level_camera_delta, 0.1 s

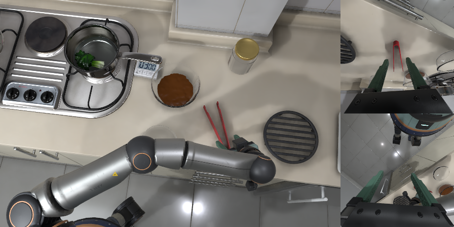R 116 691 -107, 0 100 0, -62 0 79, 80. L 185 920 203, -16 86 49, -95 1 -32, 50. Camera 976, 0 95 31, 100 0 0

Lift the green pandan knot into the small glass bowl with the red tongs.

L496509513500501500500
